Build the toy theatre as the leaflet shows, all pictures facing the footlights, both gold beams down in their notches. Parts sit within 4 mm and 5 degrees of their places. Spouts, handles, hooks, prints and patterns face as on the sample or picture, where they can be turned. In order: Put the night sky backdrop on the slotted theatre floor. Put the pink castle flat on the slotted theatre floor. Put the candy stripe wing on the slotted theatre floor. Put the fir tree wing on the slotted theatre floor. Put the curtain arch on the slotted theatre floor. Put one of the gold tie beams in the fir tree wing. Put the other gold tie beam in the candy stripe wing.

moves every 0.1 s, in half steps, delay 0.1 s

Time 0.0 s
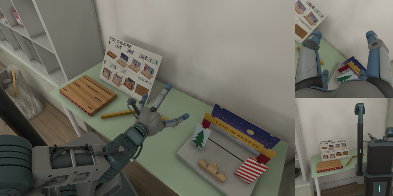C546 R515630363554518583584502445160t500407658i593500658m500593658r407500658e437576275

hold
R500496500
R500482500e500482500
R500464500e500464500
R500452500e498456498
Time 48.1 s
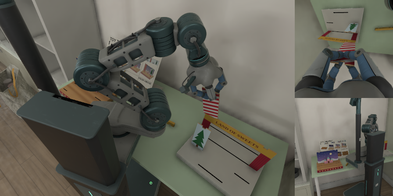C546 R553608360545589505495497600004t500489656i511500656m500512656r488500656e459576349

R433476584514494500500
R435480590515494504500
R435484590515492506500
R435486588515490506500t500519489i471499479r529499481
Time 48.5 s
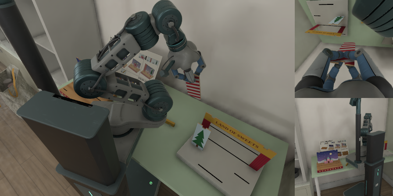C546 R538603379544588515491488599004t500489656i511500656m500512656r488500656e454587351

R433488588515490508500
R433490590517492510500
R431492588517492512500
R429492584516490514500
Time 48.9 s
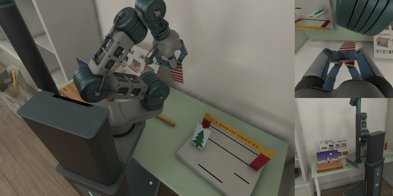C546 R524601397538588527486476596004t500489656i511500656m500512656r488500656e454592352

R426494582514488517500e514500498
R422494579514488517500e514500498
R417494573514490519500i471499478m499472481r529499480
R413492566514490521500
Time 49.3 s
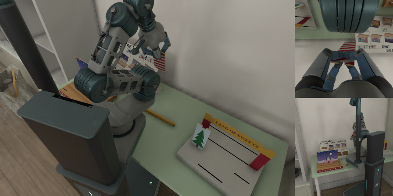C546 R507599414527589538482466592004t500489656i511500656m500512656r488500656e456593352

R408492560513490523500
R403492555509490523500i471499478m499472481r529499480
R401490547507490523500i471499478m499472481r529499480
R398490541507492523500i471499478m499472481r529499480
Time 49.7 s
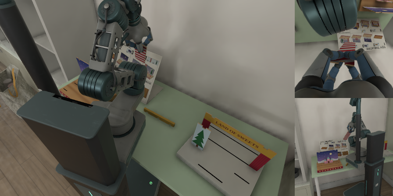C546 R487598426510588546483456588004t500489656i511500656m500512656r488500656e459592351

R395492538505492524500i471499478m499472481r529499480
R395496536502492522500i471499478m499472481r529499480
R395500532500494518500i471499478m499472481r529499480
R393502530498494516500t500518489i471499478m499472481r529499480
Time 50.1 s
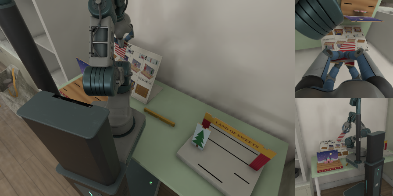C546 R465597434494588548485452587004t500489656i511500656m500512656r488500656e462589352

R391506530494494515500i471499478m499472481r529498480
R393510532491496513500i471499478m499472481r529498480
R393514532489498511500i471498478m499472481r529498480
R393520534489498505500i471498478m499472481r529498480
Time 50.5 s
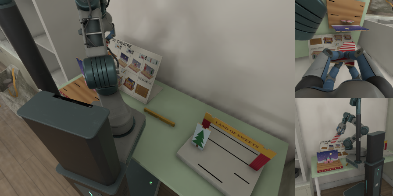C546 R442598440485589542487456589005t500489656i511500656m500512656r488500656e462583355

R397526537486498502500i471498478m499472481r529498480
R398532539482500500500i471498478m499472481r529498480
R400536541481500496500i471498478m499472481r529498480
R402542545479500492500i471498478m499472481r529498480e484442610
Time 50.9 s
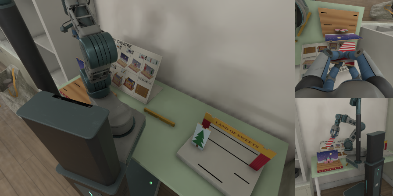C546 R420604447485594531487467594005t500489656i511500656m500512656r488500656e461571366

R402546545479500490500i471498478m499472481r529498480e473446622
R411550548477502488500i471498478m499472481r529498480e450456618
R412554546476502486500i471498478m499472481r529498480e426470611
R412560546476502484500i471498478m499472481r529498480
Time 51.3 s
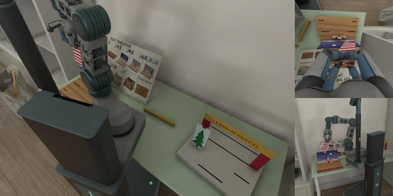C546 R401615456494599514486485598005t500489656i511500656m500512656r488500656e452559390

R417566547476502482500i471498478m499472481r529498480
R423572547476502482500i471498478m499472481r529498480
R431580546478502484500i471498478m499472481r529498480
R444584538482502486500i471498478m499472481r529498480
